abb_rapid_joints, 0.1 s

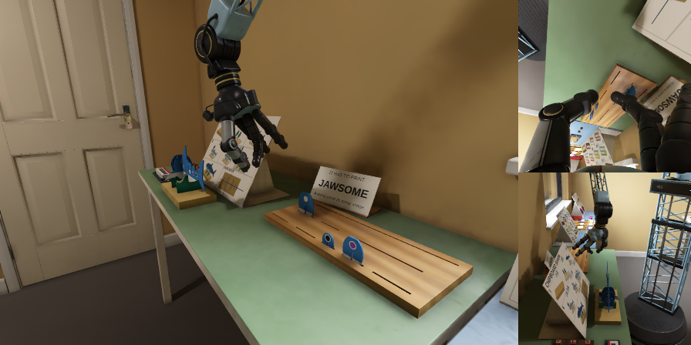R joints 62 78 44 118 75 -60 -96, 502 -264 170, -11 -26 -96, 90 -44 2, 20, tips 0 -23 176, 30 124 157, 0 21 178, -30 125 157. Torso joints 817. Camera -100 -380 298, 96 15 -25, 15 -99 -2
MoveAbsJ [62.2,77.5,44.1,117.7,74.6,-60.1,-96.1], vmax, fine, tool0;
g_MoveTo 20.5;
Set_thumb [0.0,-22.9,175.9];
Set_index [30.3,124.3,157.3];
Set_middle [0.0,20.9,178.2];
Set_ring [-30.3,124.6,157.1];
Set_torso [816.5];

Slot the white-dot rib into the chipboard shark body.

MoveAbsJ [64.8,78.1,44.9,108.8,82.6,-58.9,-100.1], vmax, fine, tool0;
g_MoveTo 20.3;
Set_thumb [0.0,-23.4,175.9];
Set_index [30.3,124.6,157.1];
Set_middle [0.0,20.9,178.3];
Set_ring [-30.3,124.8,157.3];
Set_torso [815.2];
